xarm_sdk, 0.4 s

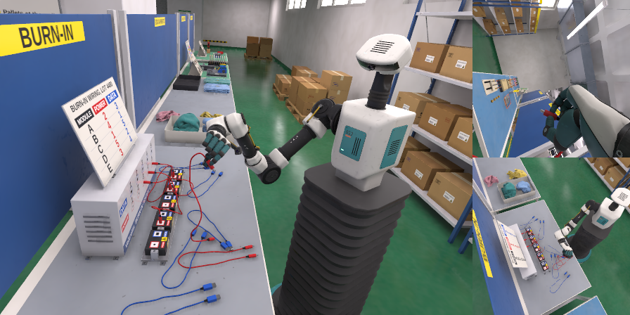R 603 -90 1233, 77 45 -45, -9 78 62, 1, tips 19 35 106, 19 56 108, 7 45 62, -10 43 56, -22 42 51. Base. Camera 945 538 1619, -51 -73 -44, -84 54 8
arm.set_servo_cartesian([602.7, -90.4, 1232.7, 126.1, 39.7, 145.3])
arm.set_gripper_position(6)
arm.move_thumb(18.8, 34.8, 105.8)
arm.move_index(18.6, 55.8, 107.9)
arm.move_middle(6.7, 45.1, 62.3)
arm.move_ring(-10.2, 43.2, 55.7)
arm.move_little(-22.0, 42.5, 50.5)
base.move(0.0, 0.0, 0.0)

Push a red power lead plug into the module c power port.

arm.set_servo_cartesian([608.1, -174.1, 1177.1, 137.6, 45.2, 143.7])
arm.set_gripper_position(2)
arm.move_thumb(18.6, 41.8, 102.8)
arm.move_index(20.2, 48.2, 103.2)
arm.move_middle(6.7, 45.2, 62.2)
arm.move_ring(-10.8, 42.8, 55.2)
arm.move_little(-21.6, 42.4, 50.5)
base.move(0.2, 0.2, 0.0)
